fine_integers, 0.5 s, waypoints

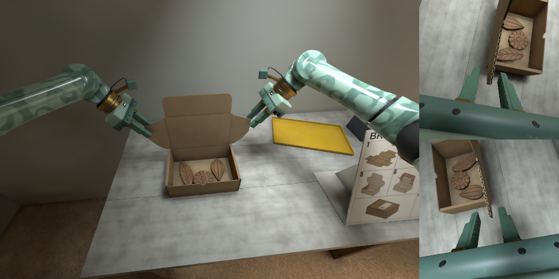R 590 -197 195, 1 57 -82, 100 -1 0, 31. L 590 155 182, 0 -57 -82, -100 1 0, 31. Base. Head -6 46. Camera 162 -8 557, 69 -7 -72, -10 -100 0
58963,-19688,19505,-18818,-18716,-5936,3083,58956,15530,18206,18720,-18826,5799,3096,0,0,0,-994,7986

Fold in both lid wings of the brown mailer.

58863,-18687,18289,-18821,-18734,-5974,3083,58957,15417,18097,18740,-18831,5838,0,-4,17,2,-994,7986
